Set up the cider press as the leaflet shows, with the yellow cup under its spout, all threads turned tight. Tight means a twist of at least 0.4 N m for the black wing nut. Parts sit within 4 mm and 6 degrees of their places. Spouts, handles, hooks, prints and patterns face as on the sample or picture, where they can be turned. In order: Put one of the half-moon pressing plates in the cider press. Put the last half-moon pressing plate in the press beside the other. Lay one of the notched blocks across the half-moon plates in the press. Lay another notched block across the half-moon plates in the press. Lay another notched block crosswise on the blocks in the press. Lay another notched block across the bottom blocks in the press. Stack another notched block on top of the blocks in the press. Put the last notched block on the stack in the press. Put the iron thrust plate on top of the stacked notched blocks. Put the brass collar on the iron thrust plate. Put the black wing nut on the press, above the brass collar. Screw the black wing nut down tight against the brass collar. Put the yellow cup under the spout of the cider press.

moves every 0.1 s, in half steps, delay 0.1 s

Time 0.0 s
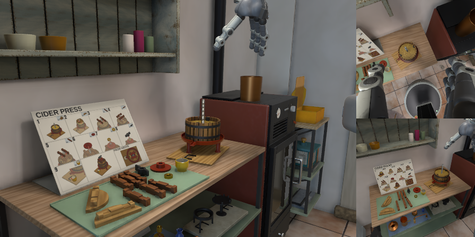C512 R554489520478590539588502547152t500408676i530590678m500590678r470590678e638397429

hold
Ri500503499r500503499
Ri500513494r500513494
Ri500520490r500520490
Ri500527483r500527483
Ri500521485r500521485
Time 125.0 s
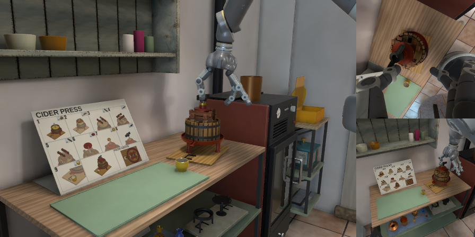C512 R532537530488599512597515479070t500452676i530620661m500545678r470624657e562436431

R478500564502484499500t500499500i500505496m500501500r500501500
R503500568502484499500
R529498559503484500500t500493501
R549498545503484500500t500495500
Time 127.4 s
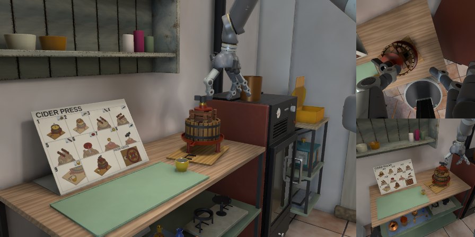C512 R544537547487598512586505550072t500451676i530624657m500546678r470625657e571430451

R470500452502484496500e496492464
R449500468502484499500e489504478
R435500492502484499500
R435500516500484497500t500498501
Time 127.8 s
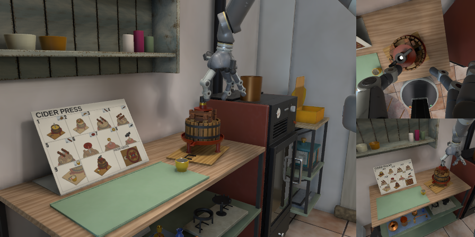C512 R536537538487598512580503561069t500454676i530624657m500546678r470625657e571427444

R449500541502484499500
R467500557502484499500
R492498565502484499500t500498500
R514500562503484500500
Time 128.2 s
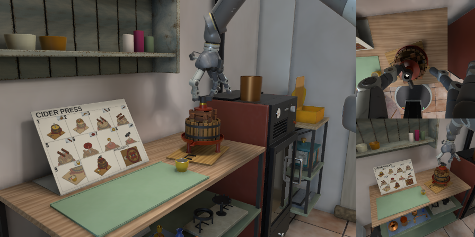C512 R526536548488599512571500570071t500451677i530624657m500546678r470625657e567434451

R537500547503484500500
R553498528504484499500
R555498503504484499500t500502499
R549498477502486499500t500503499
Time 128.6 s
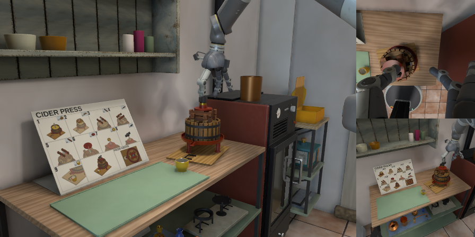C512 R534536556488598512562498579074t500449676i530624657m500546678r470625657e570435460

R532500457500486497500
R509500445498484494500t500502500
R479502444494482490500
R457502456490484485500
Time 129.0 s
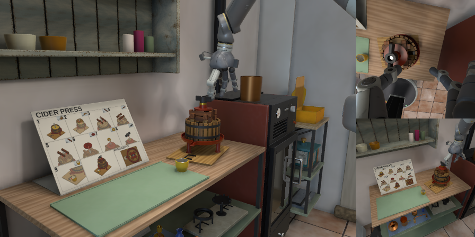C512 R539536547489599510552497586070t500453675i530624657m500546678r470625657e574428455

R438504477486484483500
R432504495487484485500t500504500m500496500
R456502498492490491500t500512500m500488500
R482500492m500488500e487516500
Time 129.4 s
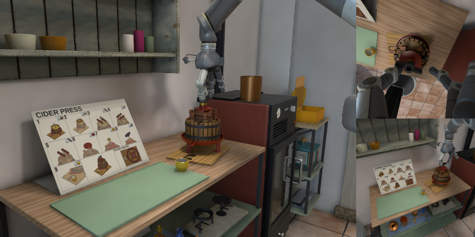C512 R527537542500600501541499591065t500456676i530624657m500544678r470625657e568435457

R497498490t500500501m500493500
R495500491t500501499i500498501m500497499r500498502
R496500493t500513497i500495505m500483496r500493506
R499500493500508500500t500521495i500493506m500473492r500493506
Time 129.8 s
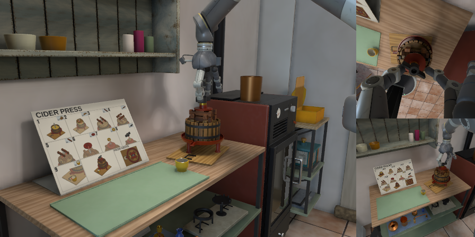C512 R525537540500600501540500591049t500462676i530623658m500534677r470624658e566437456

R500500497499544498500t500500501i500502498m500502501r500502498
R500500500497582500500t500496502m500509503
R499500498500598500500t500492503m500513504
R502500499500594500500t500495502m500505502
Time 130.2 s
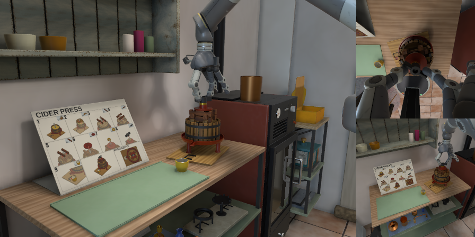C512 R525537539500600500575500567037t500469675i530623658m500529677r470623658e564439454

R499500498500558500500t500496501i500501499m500501500
R498502501500520500500m500499500
R500500500
Rt500499500m500498500
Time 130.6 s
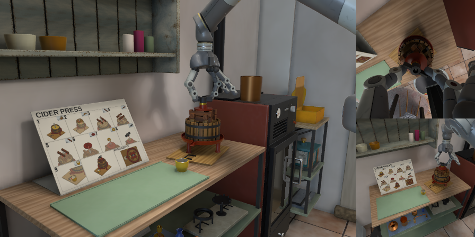C512 R525537539500600500594500535044t500465677i530624657m500532678r470624657e561442451

R500500500500504500500
R500500500500534500500t500501500
R500500500500566500500e477528483
R500500500500580500500m500498499
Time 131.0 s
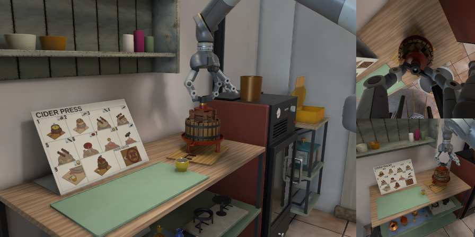C512 R525537539500600500599500510044t500465677i530624657m500532678r470624657e558445449

R500500500500576500500t500502499
R500500500500546500500t500502499
hold
Rt500503499
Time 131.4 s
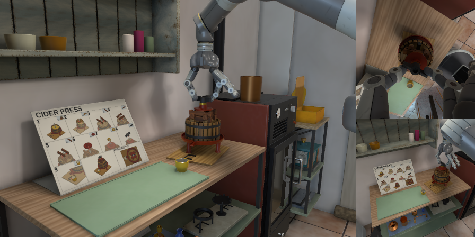C512 R525537539500600500597500474043t500465676i530624657m500532678r470624657e556449447

hold
R500500500500506500500
R500500500500536500500
R500498500499566498500
R502500499499580498500t500505499i500498502m500492498r500497502
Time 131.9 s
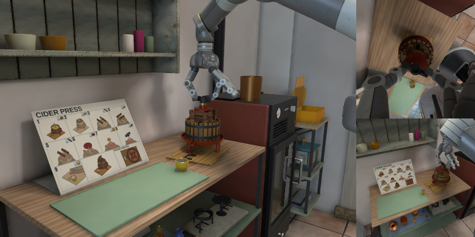C512 R525537539500600500593500463043t500466676i530624657m500532678r470624657e555450446

R502500499500576500500t500509498i500495505m500487497r500493506
R502498499500546500500t500511497i500493506m500484495r500492506
R500498500500516500500i500492506m500485496r500492506
Rt500509498i500492506m500488497r500492506
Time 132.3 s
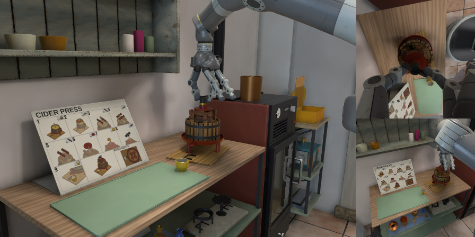C512 R525537539500600500564500423041t500466676i530620661m500530678r470619662e552456445

Rt500507499i500492506m500491498r500492505
Rt500506499i500492505m500492498r500492505
Rt500505499i500492505m500493498r500492505
Rt500504499i500492505m500495499
